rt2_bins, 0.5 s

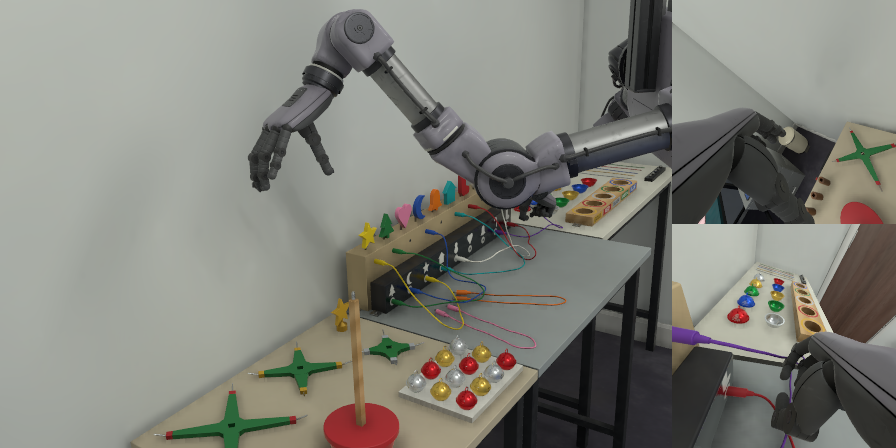R 160 -759 49, 22 -21 -95, -78 -62 -5, 7, tips 15 31 109, 22 62 109, 5 44 74, -11 40 66, -27 38 59. L 693 238 497, -6 9 -99, -86 -51 1, 96, tips 15 12 123, 26 -105 124, 5 -106 125, -16 -106 122, -40 -102 103. Base. Camera 516 1330 806, 10 -94 -34, -99 -8 -6

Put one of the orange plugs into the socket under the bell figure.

0 131 157 163 115 155 137 238 128 128 128 128 128 128 128 128 128 128 128 128 128 128 128 128 128 128 128 128 128 0 128 128 128 128 128 128 128 128 128 128 128 128 128 128 128 128 128 128
